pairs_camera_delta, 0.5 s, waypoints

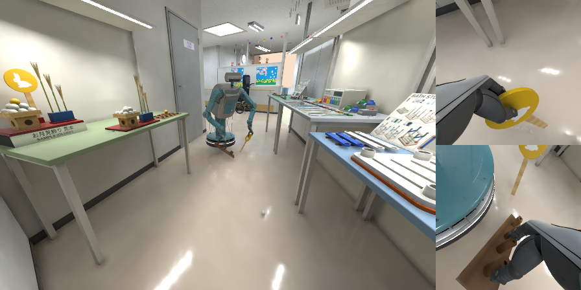R 40 -20 2203, -49 80 36, 87 45 20, 78, tips 14 3 125, 21 97 127, 4 95 126. L 463 -125 2363, -49 87 -3, -78 -46 -42, 4, tips 15 -38 125, 21 -56 125, 4 -57 125. Base. Camera 1036, -1 -93 -37

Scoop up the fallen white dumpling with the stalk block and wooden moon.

R: position x=-35 y=-19 z=-6 rotation rx=-0.6 ry=+7.5 rz=+7.8 grip=-15 thumb thumb_x=+0 thumb_y=+14 thumb_z=+0 index index_x=-1 index_y=-5 index_z=+1 middle middle_x=+1 middle_y=-9 middle_z=-1 | L: position x=+1 y=+12 z=+9 rotation rx=+5.1 ry=-16.3 rz=+1.0 grip=-4 thumb thumb_x=+3 thumb_y=-20 thumb_z=-7 index index_x=-1 index_y=+13 index_z=-5 middle middle_x=+1 middle_y=+6 middle_z=-2
